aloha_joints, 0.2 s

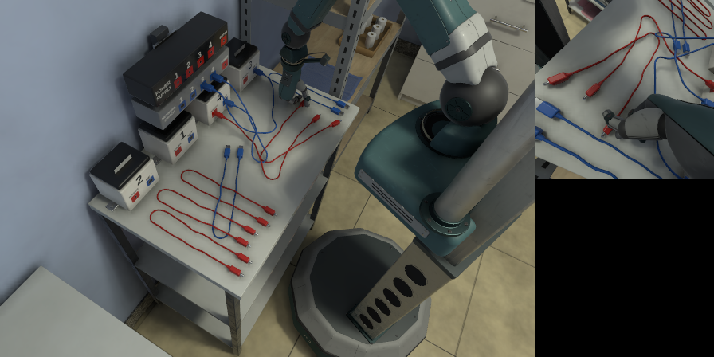R joints -6 47 109 24 -94, 502 12 18, 11 -59 -80, -15 79 -60, 0, tips 58 54 111, 20 45 119, 5 40 64. Torso joints 714. Base. Camera -109 656 841, 42 -38 -82, -61 -79 5
[-0.106, 0.822, 1.897, 0.424, -1.647, 0.00, 0.058, 0.054, 0.111, 0.020, 0.045, 0.119, 0.005, 0.040, 0.064, 0.714, 0.000, 0.000, 0.000]

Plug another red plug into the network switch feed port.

[-0.101, 0.845, 1.889, 0.406, -1.650, 0.00, 0.058, 0.055, 0.111, 0.020, 0.045, 0.119, 0.005, 0.040, 0.064, 0.714, 0.000, 0.000, 0.000]
